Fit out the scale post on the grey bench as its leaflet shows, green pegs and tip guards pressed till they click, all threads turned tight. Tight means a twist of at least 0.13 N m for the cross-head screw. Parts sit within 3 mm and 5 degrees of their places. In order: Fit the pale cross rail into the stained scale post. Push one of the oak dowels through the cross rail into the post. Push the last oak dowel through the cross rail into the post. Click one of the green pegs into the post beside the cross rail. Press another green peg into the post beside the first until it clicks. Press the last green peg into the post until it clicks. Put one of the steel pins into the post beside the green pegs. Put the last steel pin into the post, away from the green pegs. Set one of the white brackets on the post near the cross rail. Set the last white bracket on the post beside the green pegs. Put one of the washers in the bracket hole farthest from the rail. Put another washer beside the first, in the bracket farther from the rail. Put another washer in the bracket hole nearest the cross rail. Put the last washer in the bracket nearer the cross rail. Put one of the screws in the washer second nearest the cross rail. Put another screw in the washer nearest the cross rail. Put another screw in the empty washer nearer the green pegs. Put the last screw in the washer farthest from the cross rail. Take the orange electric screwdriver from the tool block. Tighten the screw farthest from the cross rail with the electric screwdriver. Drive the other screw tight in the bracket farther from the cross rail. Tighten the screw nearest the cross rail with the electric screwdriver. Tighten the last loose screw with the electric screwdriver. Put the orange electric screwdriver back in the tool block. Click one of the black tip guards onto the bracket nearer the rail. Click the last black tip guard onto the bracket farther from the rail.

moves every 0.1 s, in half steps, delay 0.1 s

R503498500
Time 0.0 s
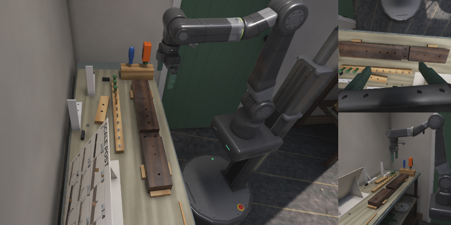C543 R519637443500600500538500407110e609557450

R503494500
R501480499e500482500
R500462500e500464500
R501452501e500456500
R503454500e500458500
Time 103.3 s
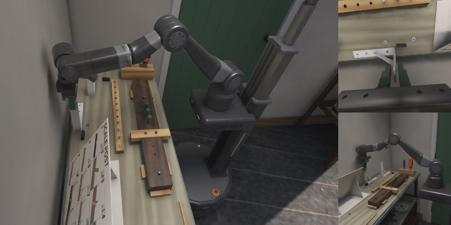C543 R432673424500600500522500402005e518590448

hold
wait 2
R501476501
R506454500
R524446491
R549454479
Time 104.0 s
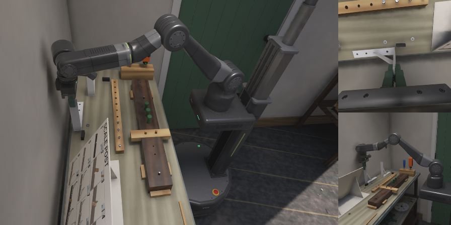C543 R432669423501600500522500402004e519589448

R573464464
R591474453
R599480448
R599482448
R598484447
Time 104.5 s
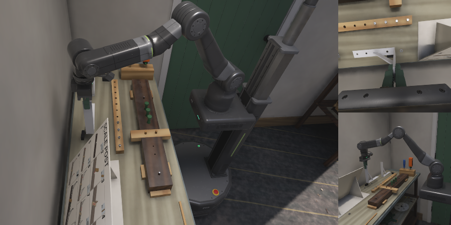C543 R451662413500600500522500402004e534574446

R598486444
R597486442500500500500
R597486442
R597486442
R595486441
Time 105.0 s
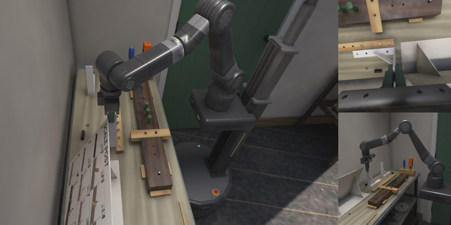C543 R477659397500600499522499402004e550564443

R592486441
R591486439
R591486436
R591486436
R590484435
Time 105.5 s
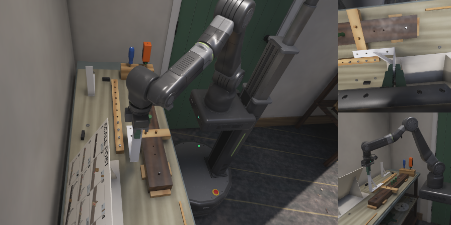C543 R505656378500600499522499402004e566560438

R587484438
R572490449
R551496463500498500500
R526502481
R509506497
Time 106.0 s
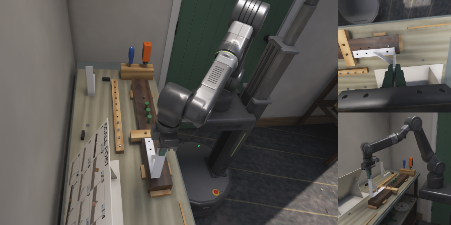C543 R522655365500600499522499402004e573560434

hold
hold
R501496501
R501496501
R503496503503500500500
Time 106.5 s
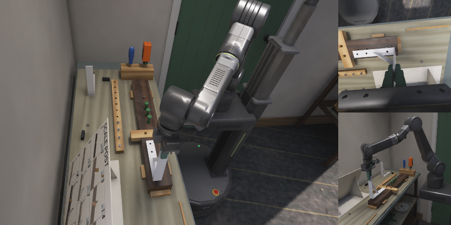C543 R523656364500600499522499403004e573560433

R515496508
R528498509501500501500
R524500508
R511500506
R501502504503500500500
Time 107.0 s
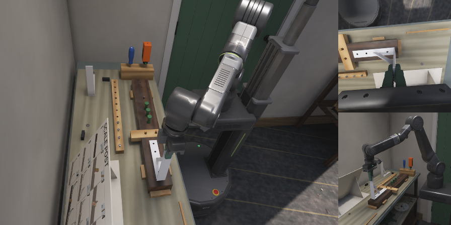C543 R527657365500600500522500403004e575559434

R500504503
R500506503
R501508504
R501504504
hold
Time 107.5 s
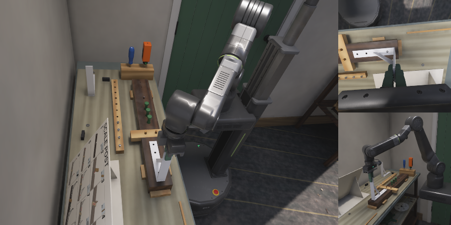C543 R527659365500600500522500403004e575560433

hold
hold
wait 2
R501496504
hold
hold
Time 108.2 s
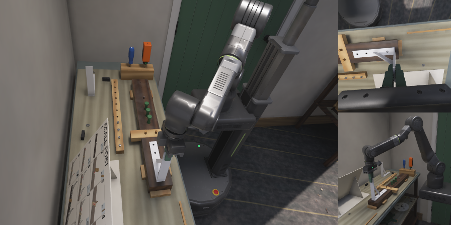C543 R527660365500600500522500403004e575560433

hold
R501498504
R501502504
R501504504
R500502503
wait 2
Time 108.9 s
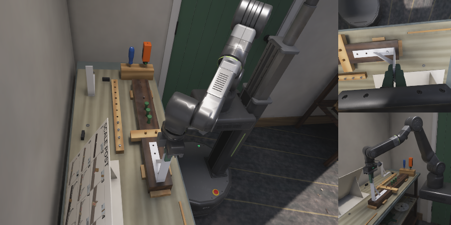C543 R527661365500600500522500403004e575560433

hold
R503500503499500501524
hold
hold
R500500503
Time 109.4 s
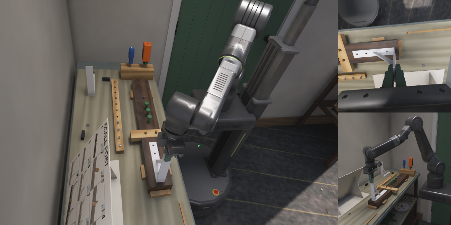C543 R527661365499600500522500403004e575560433

hold
hold
hold
hold
R501462501
R500430506
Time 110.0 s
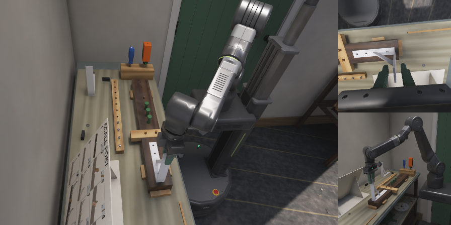C543 R527661365499600500522500403028e575560433

R487434521500500500500
R472462540
R453482561
R439492579
R432498588
